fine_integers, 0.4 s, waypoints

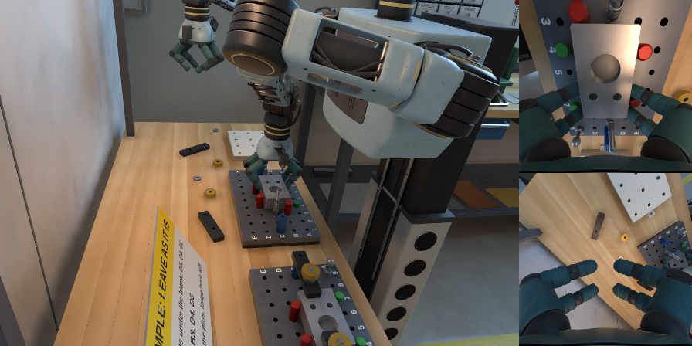R 402 -301 251, 0 0 -100, -82 58 0, 17, tips 19 -17 109, 19 17 109, -19 17 109, -19 -17 109. L 230 -71 45, 0 0 -100, 100 -1 0, 53, tips 17 34 118, 19 -35 119, -19 -35 118, -19 34 118. Base. Camera 438 671 516, -20 -84 -50, -98 18 9
40194,-30105,25085,14417,-27910,-29,1742,1857,-1667,10866,1857,1694,10916,-1857,1723,10928,-1857,-1717,10861,22978,-7143,4455,-22334,-22066,-40,5281,1732,3415,11771,1857,-3486,11867,-1857,-3475,11829,-1857,3430,11840,0,0,0

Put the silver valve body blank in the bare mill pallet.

40216,-30095,25079,14416,-27905,-17,1756,1857,-1672,10861,1857,1705,10898,-1857,1680,10908,-1857,-1723,10852,23054,-7069,4400,-22332,-22058,-54,6093,1610,3952,12355,1857,-3802,12379,-1857,-3825,12418,-1857,3805,12436,0,-4,0
